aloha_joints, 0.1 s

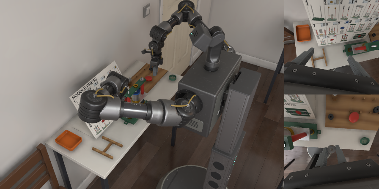R joints 111 32 -114 118 -71 9 -23, 468 -225 201, 1 0 -100, 29 -96 0, 26. L joints 115 46 -111 136 -64 -16 -25, 485 233 252, 45 -19 -87, -38 -92 0, 110. Torso joints 744. Base. Camera -260 1092 1322, 40 -64 -66, -85 -53 -1
[2.009, 0.802, -1.937, 2.378, -1.114, -0.285, -0.435, 1.00, 1.930, 0.561, -1.984, 2.067, -1.238, 0.156, -0.397, 0.24, 0.744, 0.000, 0.000, 0.000]

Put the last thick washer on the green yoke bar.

[2.011, 0.804, -1.936, 2.379, -1.114, -0.283, -0.436, 1.00, 1.994, 0.417, -1.970, 2.073, -1.194, 0.231, -0.246, 0.13, 0.743, 0.000, 0.000, 0.000]
